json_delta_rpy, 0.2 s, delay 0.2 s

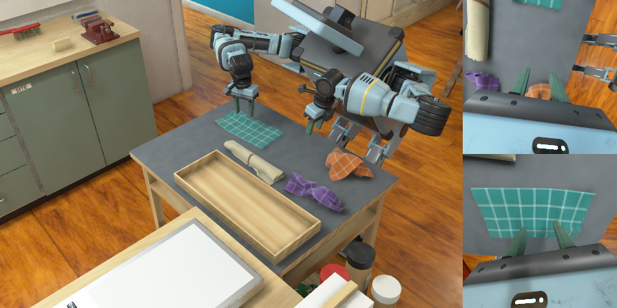R 455 -197 921, -1 0 -100, 32 -95 -1, 52. L 404 113 969, 0 -25 -97, -100 1 0, 40. Base. Camera 1425 945 1890, -48 -62 -62, -76 65 -6

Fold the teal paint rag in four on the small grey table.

{"right": {"position": {"x": 1.4, "y": 6.0, "z": 0.7}, "rotation": {"roll": -0.1, "pitch": 0.0, "yaw": -3.8}, "grip": 0.50}, "left": {"rotation": {"roll": -0.1, "pitch": 0.2, "yaw": 0.0}}}
